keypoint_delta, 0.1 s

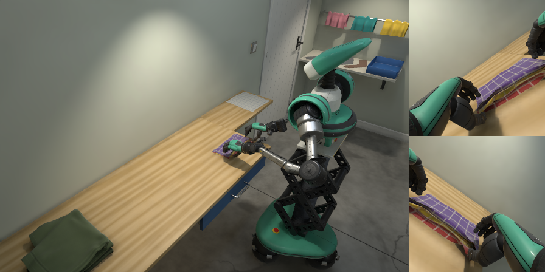R 293 1025 1522, -38 91 16, -75 -41 53, 36, tips 15 21 124, 21 72 125, 4 72 125, -12 73 121, -27 75 109. L 168 1024 1363, -25 91 33, 69 41 -60, 37, tips 15 -21 125, 21 -72 125, 4 -73 125, -12 -73 122, -28 -75 109. Base. Camera 1924, 1 56 83, 100 -1 0

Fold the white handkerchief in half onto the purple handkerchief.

R501500499498498502505502497t500500500i500500500m500500500r500500500l500500500 L501499500505503495499500501t500500500i500500500m500500500r500500500l500501500 B500500500
